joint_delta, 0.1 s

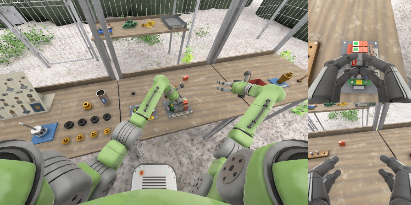R joints 43 -14 87 42 66 -89 71, 592 -471 212, 82 7 -57, 9 -100 0, 93, tips 18 -55 147, 18 54 147, -18 54 147, -18 -55 146. L joints -28 7 65 33 54 -95 72, 554 -176 96, 15 -56 -82, -97 -25 -1, 7, tips 18 12 147, 18 -11 146, -18 -8 145, -18 8 145. Torso joints 700. Base. Head 0 54. Camera 103 -1 697, 58 0 -81, 0 -100 0

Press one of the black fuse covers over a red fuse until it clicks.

R500500501500500499501501t500500500i500500500m500501500r500499501 L502493514502502491510501t500500500i500500500m500487506r500514506 B500500500
